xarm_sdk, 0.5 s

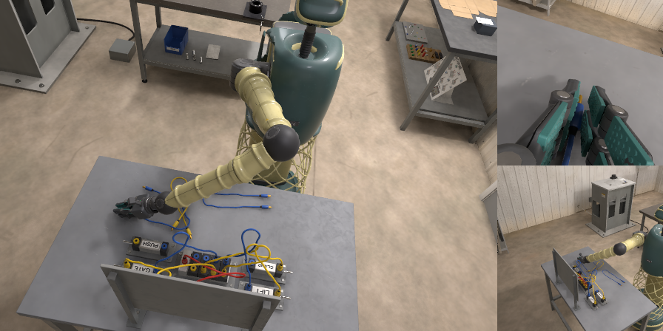R 612 -642 31, -9 -82 -56, -99 10 0, 13. Base. Camera 1301 -244 1299, -61 5 -79, -6 99 11
arm.set_servo_cartesian([612.3, -642.4, 30.7, 179.7, -55.9, -95.6])
arm.set_gripper_position(102)
base.move(0.0, 0.0, 0.0)

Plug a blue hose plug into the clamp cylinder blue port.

arm.set_servo_cartesian([612.9, -641.3, 58.2, 179.5, -55.7, -95.4])
arm.set_gripper_position(55)
base.move(0.1, 0.0, 0.0)
